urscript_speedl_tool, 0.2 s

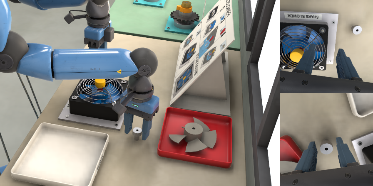R 38 715 817, 0 100 0, -90 0 44, 43. L -91 626 1044, 0 100 0, 32 0 95, 46. Base. Camera 746, 4 58 81, 100 -6 0

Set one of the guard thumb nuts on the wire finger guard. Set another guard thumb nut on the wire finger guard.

speedl(in_tool([0.000, 0.000, 0.000, 0.00, 0.00, 0.00]), a=5) # right
rq_move(138) # right
speedl(in_tool([0.108, 0.217, 0.023, 0.01, -0.01, -1.72]), a=5) # left
rq_move(130) # left
set_base([0.000, 0.000, 0.00])
